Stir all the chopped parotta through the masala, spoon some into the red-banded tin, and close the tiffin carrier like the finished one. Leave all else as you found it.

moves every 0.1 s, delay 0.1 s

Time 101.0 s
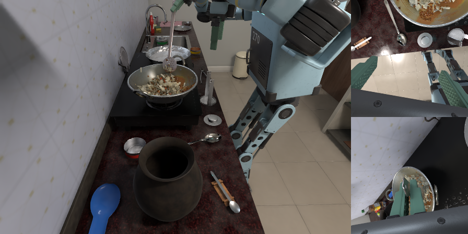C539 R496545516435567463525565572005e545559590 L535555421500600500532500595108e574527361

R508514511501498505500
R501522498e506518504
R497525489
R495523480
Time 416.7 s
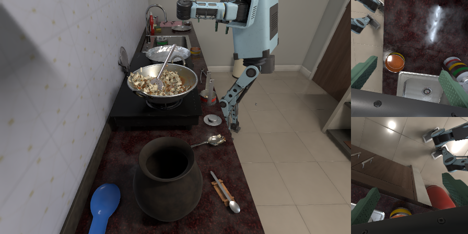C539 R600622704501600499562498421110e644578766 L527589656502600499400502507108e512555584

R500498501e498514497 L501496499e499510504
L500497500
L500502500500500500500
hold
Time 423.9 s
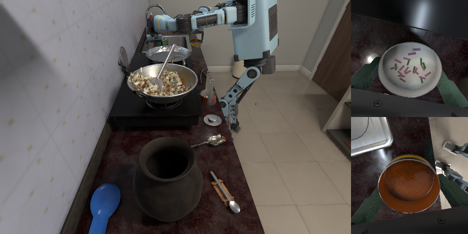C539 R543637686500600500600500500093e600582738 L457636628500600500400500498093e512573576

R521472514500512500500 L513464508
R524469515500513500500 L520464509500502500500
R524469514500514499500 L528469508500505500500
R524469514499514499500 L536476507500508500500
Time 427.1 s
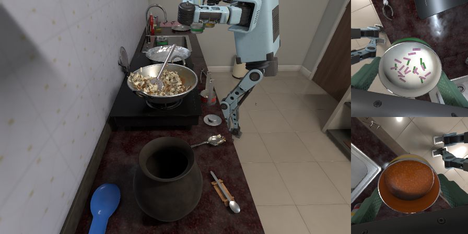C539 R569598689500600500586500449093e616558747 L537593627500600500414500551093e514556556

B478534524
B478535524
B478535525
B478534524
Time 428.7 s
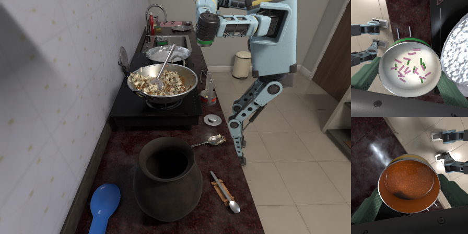C539 R562598625500600500594500467093e596558692 L543593558500600500405500533093e535556483

B495519511
B494523513
B493527514
B492529516
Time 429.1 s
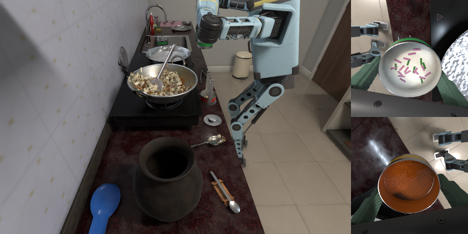C539 R559598614500600500595500470093e591558682 L543593546500600500404500530093e537556472

B491532518
B491534519
B491536520
B490536520
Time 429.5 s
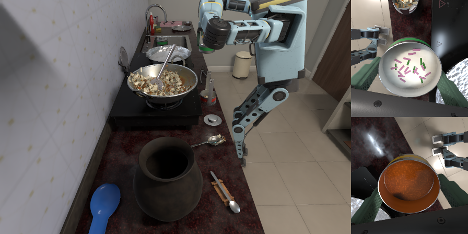C539 R556598595500600500597500475093e584558665 L544593527500600500403500524093e541556452

B490536520
B490535520
B491534520
B491532518
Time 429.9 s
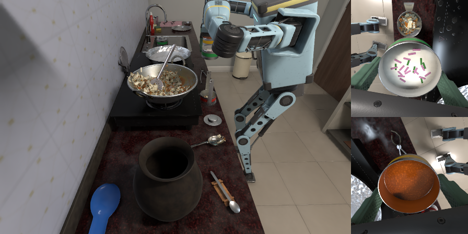C539 R554598573500600500598500482093e578558645 L546593504500600500402500518093e548556430

B492530516
B493527515
B494522513
B495518511
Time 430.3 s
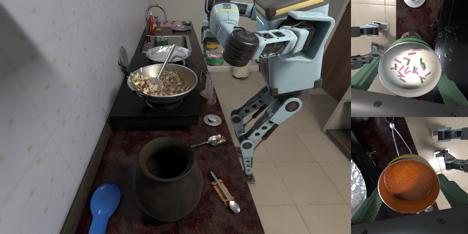C539 R553598554500600500599500487093e573558627 L548593485500600500401500513093e554556411

B497514508
B498510505
B499505502
B500503502
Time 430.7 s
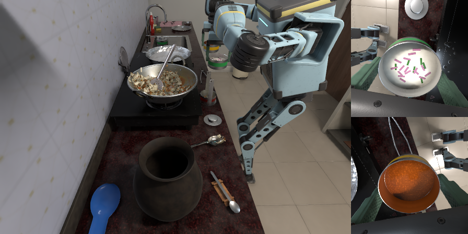C539 R553598545500600500599500489093e571558618 L550593476500600500401500511093e558556402

B500506503
B500512506
B500519510
B501525513
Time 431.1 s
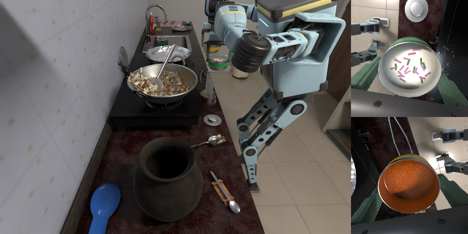C539 R552598542500600500600500490093e570558615 L550593473500600500400500510093e559556398

B501529514
B501531516
B501533517
B501534517
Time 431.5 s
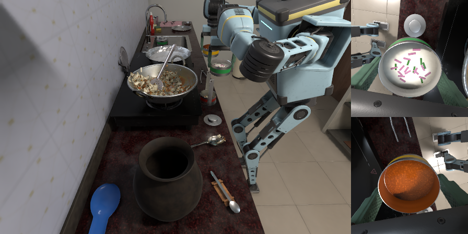C539 R549598525500600500600500495093e563558599 L550593456500600500400500505093e562556382

B500534517
B500532517
B501530516
B501526513
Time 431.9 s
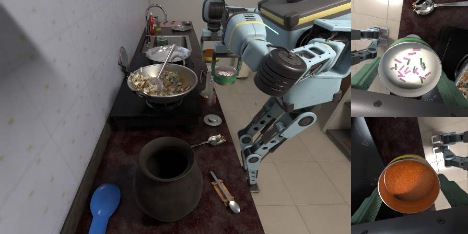C539 R547598505500600500600500500093e557558580 L552593436500600500400500500093e568556363

B501521511
B500516508
B500510505
hold
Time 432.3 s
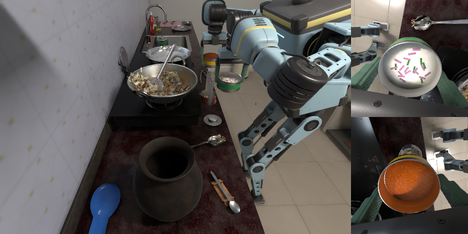C539 R546598492500600500600500504093e553558567 L553593423500600500400500496093e572556351

hold
hold
hold
hold
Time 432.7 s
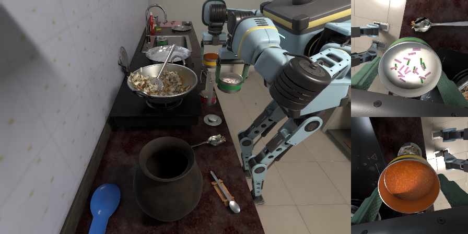C539 R546598491500600500600500504093e553558566 L553593422500600500400500496093e572556350

hold
hold
hold
hold
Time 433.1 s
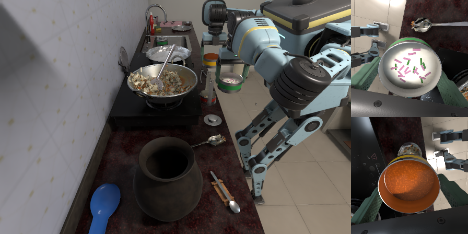C539 R546598491500600500600500504093e553558566 L553593422500600500400500496093e572556350

hold
hold
hold
hold
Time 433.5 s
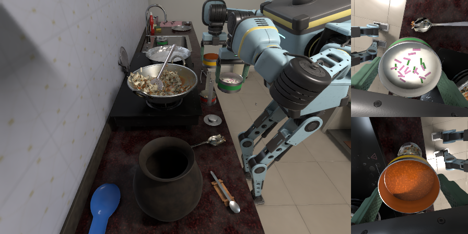C539 R546598491500600500600500504093e553558566 L553593422500600500400500496093e572556350

hold
hold
hold
hold
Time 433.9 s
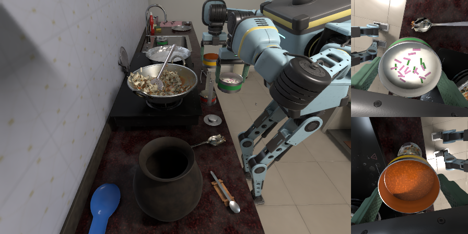C539 R546598491500600500600500504093e553558566 L553593422500600500400500496093e572556350

hold
hold
hold
hold
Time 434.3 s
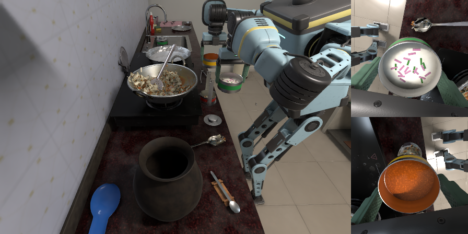C539 R546598491500600500600500504093e553558566 L553593422500600500400500496093e572556350

hold
hold
hold
hold
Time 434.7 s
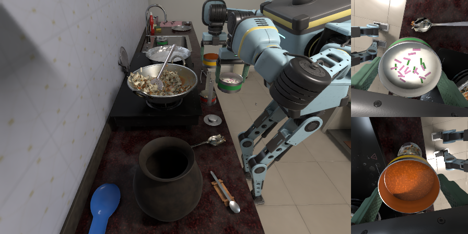C539 R546598491500600500600500504093e553558566 L553593422500600500400500496093e572556350

hold
hold
hold
hold
